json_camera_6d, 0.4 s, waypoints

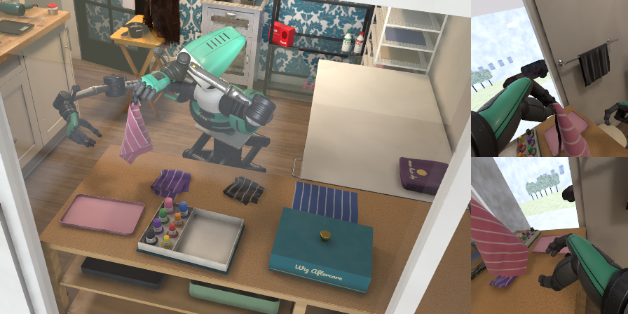R -547 -72 1780, 79 57 21, -13 50 -85, 51, tips 15 14 124, 24 79 126, 6 79 125, -10 40 66, -22 39 59. L -352 -199 1612, -59 76 26, 35 -5 94, 0, tips 15 -39 125, 25 -47 125, 5 -50 126, -10 -43 56, -22 -42 51. Base. Camera 1993, 7 -80 -59
{"right": {"position": [-0.547, -0.072, 1.780], "rotation": [0.596, -0.648, -0.474, -0.132, 0.503, -0.854], "gripper": 0.051, "thumb": [0.015, 0.014, 0.124], "index": [0.024, 0.079, 0.126], "middle": [0.006, 0.079, 0.125], "ring": [-0.010, 0.040, 0.066], "little": [-0.022, 0.039, 0.059]}, "left": {"position": [-0.352, -0.199, 1.612], "rotation": [-0.727, -0.645, 0.236, 0.348, -0.049, 0.936], "gripper": 0.000, "thumb": [0.015, -0.039, 0.125], "index": [0.025, -0.047, 0.125], "middle": [0.005, -0.050, 0.126], "ring": [-0.010, -0.043, 0.056], "little": [-0.022, -0.042, 0.051]}, "base": [0.000, 0.000, 0.000]}

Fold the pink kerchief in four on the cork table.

{"right": {"position": [-0.547, -0.072, 1.780], "rotation": [0.596, -0.648, -0.474, -0.132, 0.503, -0.854], "gripper": 0.051, "thumb": [0.015, 0.014, 0.124], "index": [0.024, 0.079, 0.126], "middle": [0.006, 0.079, 0.125], "ring": [-0.010, 0.040, 0.065], "little": [-0.022, 0.039, 0.059]}, "left": {"position": [-0.352, -0.199, 1.612], "rotation": [-0.727, -0.645, 0.236, 0.348, -0.049, 0.936], "gripper": 0.000, "thumb": [0.016, -0.057, 0.119], "index": [0.022, -0.040, 0.122], "middle": [0.005, -0.040, 0.121], "ring": [-0.010, -0.043, 0.056], "little": [-0.021, -0.041, 0.051]}, "base": [0.000, 0.000, 0.001]}
